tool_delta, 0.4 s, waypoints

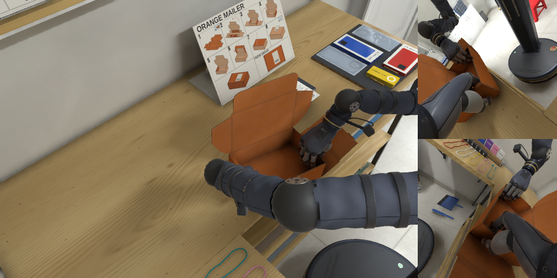R 326 976 726, 2 100 -3, -82 0 -58, 0, tips 15 39 124, 21 52 125, 5 51 124, -12 49 121, -27 50 110. L 113 975 600, -5 99 11, -91 0 -41, 4, tips 15 -47 122, 20 -66 124, 4 -66 123, -12 -65 121, -28 -67 109. Base. Camera 1855, 0 76 65, 100 0 0

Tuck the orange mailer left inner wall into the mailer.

R479500499500500489501t501528487i499482492m499494498r501494497l500501500 L501500500499500490497t503481491i500512496m500505498r501504499l500499500
